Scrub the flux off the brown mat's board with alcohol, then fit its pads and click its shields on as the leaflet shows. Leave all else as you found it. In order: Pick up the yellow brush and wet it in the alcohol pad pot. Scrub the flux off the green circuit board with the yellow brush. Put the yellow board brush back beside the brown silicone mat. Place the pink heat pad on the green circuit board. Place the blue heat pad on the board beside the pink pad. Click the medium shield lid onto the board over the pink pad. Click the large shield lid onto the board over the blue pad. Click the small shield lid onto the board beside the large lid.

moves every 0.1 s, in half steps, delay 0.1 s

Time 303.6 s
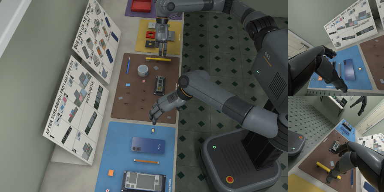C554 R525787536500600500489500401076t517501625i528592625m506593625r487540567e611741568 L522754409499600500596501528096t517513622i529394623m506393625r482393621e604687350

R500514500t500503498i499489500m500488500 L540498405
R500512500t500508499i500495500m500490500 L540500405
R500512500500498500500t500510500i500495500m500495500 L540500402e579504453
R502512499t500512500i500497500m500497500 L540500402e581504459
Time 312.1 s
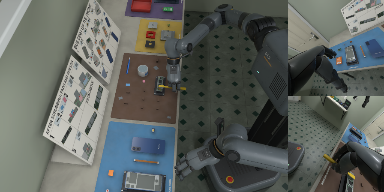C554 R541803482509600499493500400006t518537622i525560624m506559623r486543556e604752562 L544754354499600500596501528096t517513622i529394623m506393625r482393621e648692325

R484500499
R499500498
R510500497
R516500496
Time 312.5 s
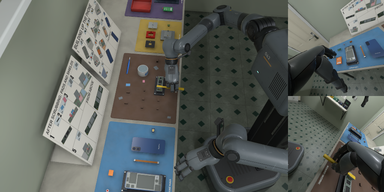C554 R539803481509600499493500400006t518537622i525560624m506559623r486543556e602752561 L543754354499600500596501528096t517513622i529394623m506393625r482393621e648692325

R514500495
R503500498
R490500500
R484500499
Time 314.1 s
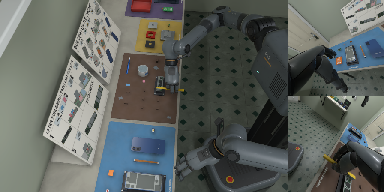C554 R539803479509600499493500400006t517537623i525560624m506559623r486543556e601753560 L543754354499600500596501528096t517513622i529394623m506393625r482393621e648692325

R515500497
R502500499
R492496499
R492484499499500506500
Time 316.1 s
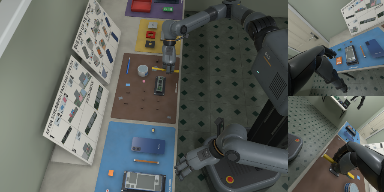C554 R532795508498600499492499400006t517537623i525560624m506559623r486543556e612746567 L543754354499600500596501528096t517513622i529394623m506393625r482393621e648692325

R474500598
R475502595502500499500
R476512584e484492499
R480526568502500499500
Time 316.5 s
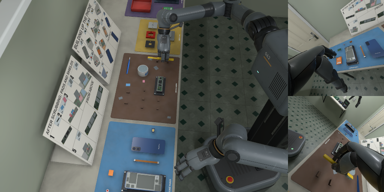C554 R527796529499600499492499400000t518543621i524555623m506555622r486543556e612745567 L543754354499600500596501528096t517513622i529394623m506393625r482393621e648692325

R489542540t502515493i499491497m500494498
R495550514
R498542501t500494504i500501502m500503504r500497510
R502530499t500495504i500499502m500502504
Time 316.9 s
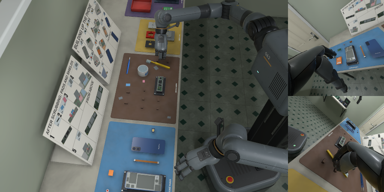C554 R525805536499600499492499400000t517546620i524555623m506552621r486543557e610747566 L543754354499600500596501528096t517513622i529394623m506393625r482393621e648692325

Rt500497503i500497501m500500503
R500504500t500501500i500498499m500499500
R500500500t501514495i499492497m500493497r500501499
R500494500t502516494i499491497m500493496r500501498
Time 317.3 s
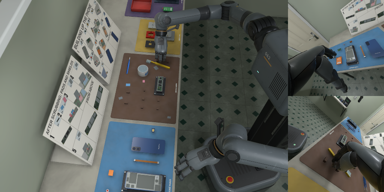C554 R525808536499600500492500400000t517542623i524554625m506553624r487540566e610749565 L543754354499600500596501528096t517513622i529394623m506393625r482393621e648692325

R500478500t501505498i500498499m500500499r500500499
R500466497500504500500t501489501i501508500m500511501r500500501
R501462487500516500500t500482501i501512500m500512500r500499502
R498466477500528500500t500483501i501509500m500514501r500500502
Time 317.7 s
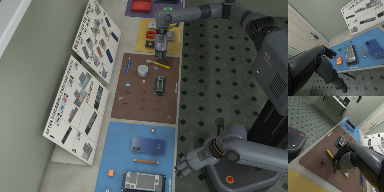C554 R525803535499600500490500401002t517539623i524558624m506557624r487541565e610747566 L543754354499600500596501528096t517513622i529394623m506393625r482393621e648692325

R498482470500538500500i501508500
R498498467499542498500
R499510471499536498500m500501500
R499514481500524500500
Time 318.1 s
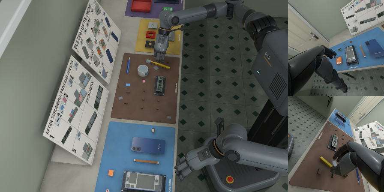C554 R524800529500600500463500407025t517526624i525568625m506568625r487540567e616746568 L544754354499600500596501528096t517513622i529394623m506393625r482393621e648692325

R500510490498512501500
hold
R500500500
hold
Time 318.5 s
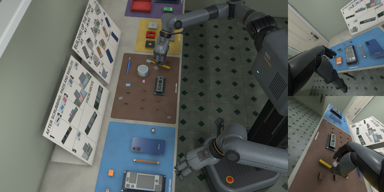C554 R524802527500600499455500411026t517526624i525568625m506568624r487540567e618747568 L543754354499600500596501528096t517513622i529394623m506393625r482393621e648692325

hold
R497520500503502500500t500503500i500497500m500497500e497498500
R496540501503504500500t500505499i500498499m500498499r500500499e498506497
R497546502500504500500t500502500i500498500m500498500r500499500e498516494
R500540500t500502500i500499500m500499500r500500499e501516494
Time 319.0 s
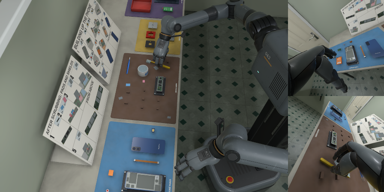C554 R523807527500600501453501412021t517529623i525566624m506566624r487540567e617747568 L543754354499600500596501528096t517513622i529394623m506393625r482393621e648692325

R500524500t501506499i500497500m500497500r500500498
Rt500501500i500501500m500500501r500501500
Rt500499500i500500501r500500501
Rt499500500i500498500m500498500
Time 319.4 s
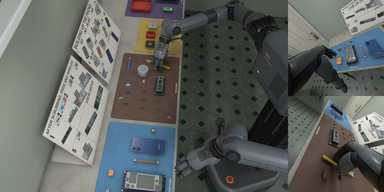C554 R523811527500600500453500412017t517531623i525565624m506564625r487541566e617749567 L544754354499600500596501528096t517513622i529394623m506393625r482393621e648692325

Rt500503500i500496500m500495500
Ri500495500
Rt500503500m500495500
Rt500503501i499494500m500495500
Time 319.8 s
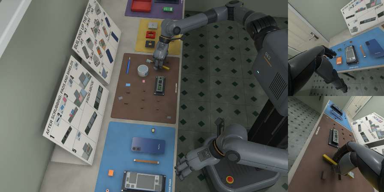C554 R523811527500600500453500412012t517533623i525563625m506560625r487540567e617749567 L544754354499600500596501528096t517513622i529394623m506393625r482393621e648692325

Ri499493500m500495500
Rt500499500i499492499m500500499
Ri499490498m500501499
Rt500508498i500494498m500496498
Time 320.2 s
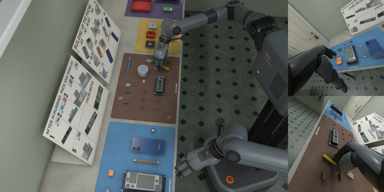C554 R523811527500600500453500412010t517533624i525559626m506558625r487540567e617749567 L544754354499600500596501528096t517513622i529394623m506393625r482393621e648692325

Rt501514496i499494497m500493498r500500497
R502504503t502518495i499492497m500492498
R502492503t502515495m500492497r500500497
R502476503i499491497r500500497
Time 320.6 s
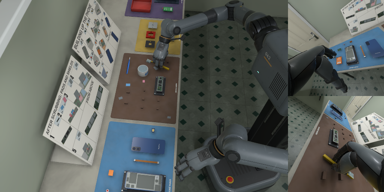C554 R523811527500600500453500412006t517535624i525559625m506557625r487540564e617749567 L544754354499600500596501528096t517513622i529394623m506393625r482393621e648692325

R500464500r500500497
R500464500m500492496r500500497
R500478500
R500492500r500501497
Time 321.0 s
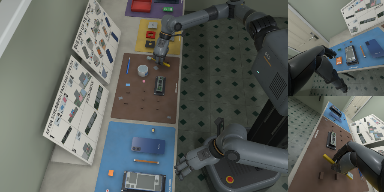C554 R523804527500600500453500412006t517535624i524558625m506557625r487540560e618747568 L543754354499600500596501528096t517513622i529394623m506393625r482393621e648692325

hold
hold
R503500510501486502500r500501498
R502500520502472503500
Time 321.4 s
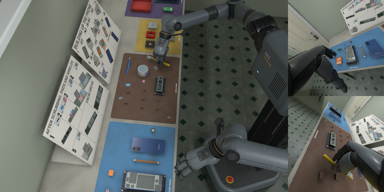C554 R524804528500600500454500411006t517535624i524558625m506557625r487541558e618746568 L543754354499600500596501528096t517513622i529394623m506393625r482393621e648692325

R501498526501466502500
R503500528501464502500
R504500526500464503500
R503500525500466503500
